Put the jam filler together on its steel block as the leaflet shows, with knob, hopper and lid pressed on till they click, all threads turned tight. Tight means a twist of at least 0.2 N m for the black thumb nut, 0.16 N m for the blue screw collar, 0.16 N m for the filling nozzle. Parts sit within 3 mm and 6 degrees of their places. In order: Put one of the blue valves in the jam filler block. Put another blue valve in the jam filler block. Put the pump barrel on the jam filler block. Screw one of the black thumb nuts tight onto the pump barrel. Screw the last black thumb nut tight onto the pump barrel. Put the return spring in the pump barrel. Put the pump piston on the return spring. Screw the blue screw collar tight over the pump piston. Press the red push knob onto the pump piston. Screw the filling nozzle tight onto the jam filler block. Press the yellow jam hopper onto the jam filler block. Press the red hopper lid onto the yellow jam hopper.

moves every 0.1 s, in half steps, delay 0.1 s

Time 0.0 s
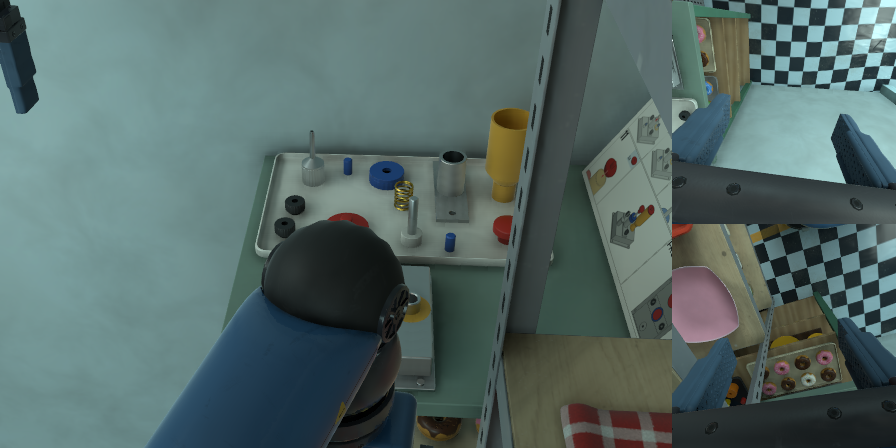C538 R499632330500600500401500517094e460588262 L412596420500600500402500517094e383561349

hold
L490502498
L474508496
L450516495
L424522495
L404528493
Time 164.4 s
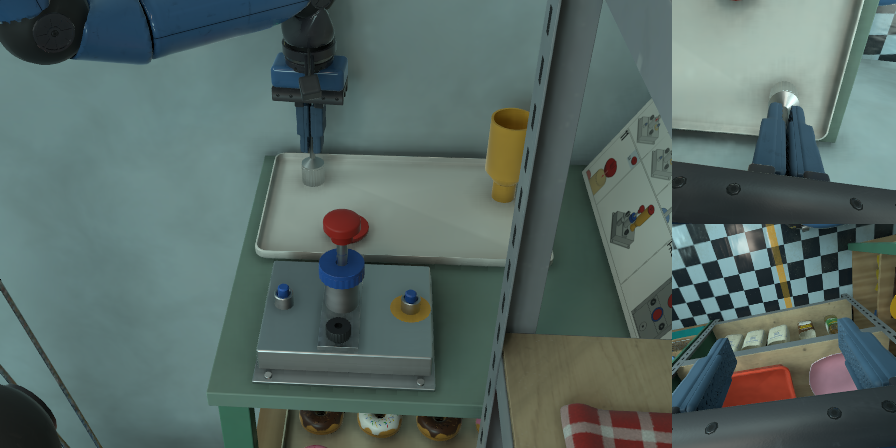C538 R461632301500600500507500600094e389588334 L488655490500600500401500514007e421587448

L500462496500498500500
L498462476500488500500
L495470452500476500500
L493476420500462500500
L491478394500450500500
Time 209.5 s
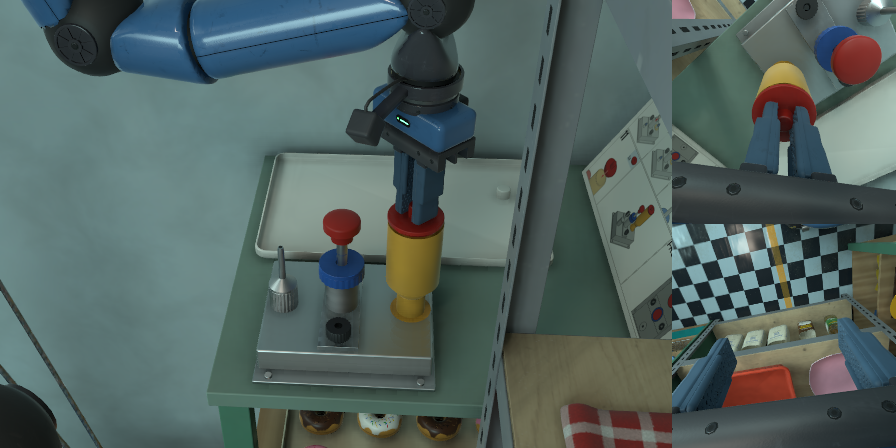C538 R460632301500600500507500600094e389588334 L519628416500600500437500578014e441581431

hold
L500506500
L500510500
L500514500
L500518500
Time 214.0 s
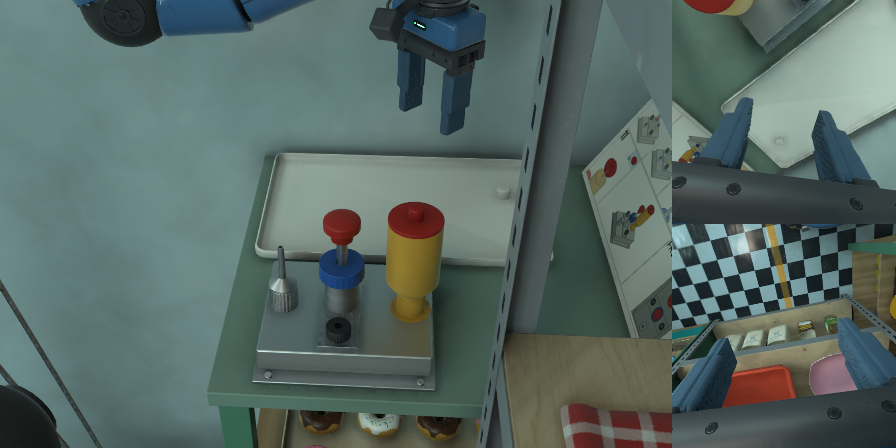C538 R461632301500600500507500600094e389588334 L524618448500600500437500578056e447579441

done
